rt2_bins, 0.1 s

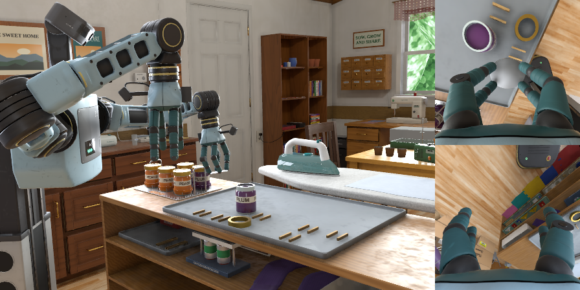R 367 -331 315, 0 0 -100, 0 100 0, 112, tips 19 -66 131, 19 66 131, -19 66 131, -19 -66 131. L 462 201 166, 13 -10 -99, -46 -89 3, 35, tips 19 26 131, 19 -26 131, -19 -27 131, -19 27 130. Base. Camera 473 -1216 445, -1 99 -14, 100 0 -4

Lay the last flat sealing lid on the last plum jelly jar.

0 128 128 128 128 128 128 0 128 128 128 128 128 128 128 128 128 128 128 128 139 132 128 130 135 157 209 128 128 128 128 128 128 128 128 128 128 128 128 128 128 128
